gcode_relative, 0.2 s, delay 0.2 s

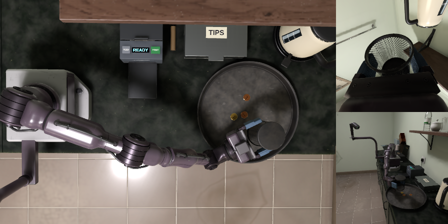R 666 -82 140, 87 46 16, -47 88 0, 79. Camera 348 19 1100, 3 -4 -100, 100 1 3

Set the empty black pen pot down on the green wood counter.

G91 G1 X-15.4 Y-0.2 Z2.2 A6.6 B4.4 C3.9 S74.4
